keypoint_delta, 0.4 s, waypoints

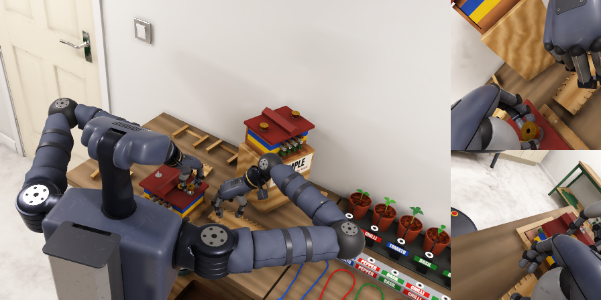R 85 1060 1066, 0 100 0, -100 0 8, 36, tips 15 21 124, 24 72 125, 6 72 125, -10 40 66, -22 39 60. L -39 1033 1154, 0 100 1, -77 1 -64, 20, tips 14 -27 124, 24 -63 125, 6 -61 125, -10 -43 56, -22 -42 51. Base. Camera 1153, 4 61 79, 100 -7 0

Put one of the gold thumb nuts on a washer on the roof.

R500500500504500499495500500t500500500i500500500m500500501r500500500l500501500 L500509500511500508489501490t501486497i499506498m500507497r500500500l500500500 B500500500
